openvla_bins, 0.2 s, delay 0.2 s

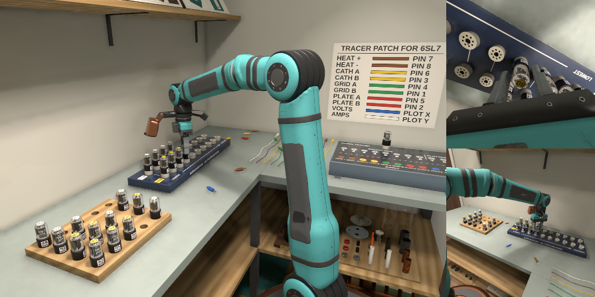R -153 3 1309, 2 95 32, 30 30 -90, 42. Base. Camera 514, -2 -95 -33

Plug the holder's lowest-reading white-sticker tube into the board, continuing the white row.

128 110 122 128 128 128 96 128 128 128
